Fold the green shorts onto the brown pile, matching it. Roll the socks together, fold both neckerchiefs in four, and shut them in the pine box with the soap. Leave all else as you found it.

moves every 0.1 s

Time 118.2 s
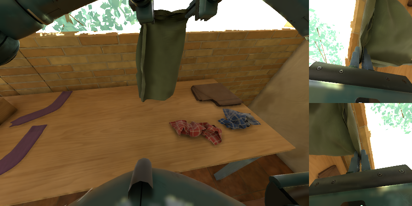C542 R528499389474540588496409541006e594513303 L493502386515540590504591459008e420504300 E495542

B506459495
B507458495
B507459495
B507459496
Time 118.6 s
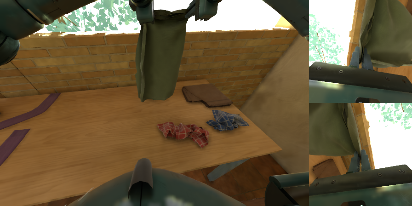C542 R528499389474540588496409541006e594513303 L493502386515540590504591459008e420504300 E495542

B506460496
B506460495
B506460495
B507460496
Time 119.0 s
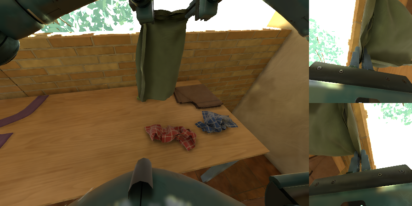C542 R528499389474540588496409541006e594513303 L493502386515540590504591459008e420504300 E495542

B507461496
B506462496
B506463496
B506463496
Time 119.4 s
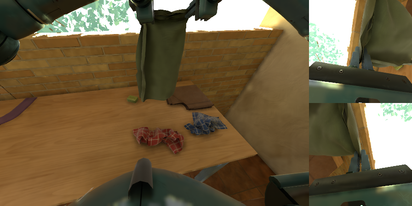C542 R528499389474540588496409541006e594514303 L493502386515540590504591459008e420504300 E495542

B506464496
B505466496
B505467496
B505468496
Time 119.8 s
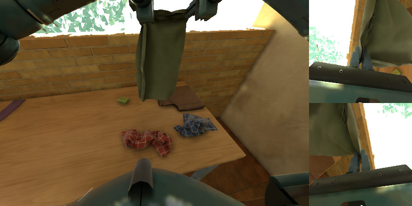C542 R528499389474540588496409541006e595514303 L493502386515540590505591459008e421504300 E495542

B505469496
B505470497
B505472497
B505473497
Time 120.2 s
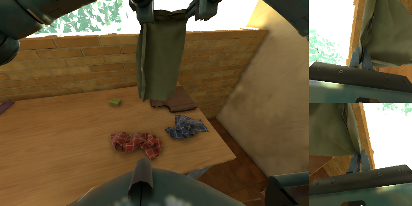C542 R528499389474540588496409541006e595514303 L493502386515540590504591459008e421504300 E495542

B504475497
B504476497
B503478497
B503480498
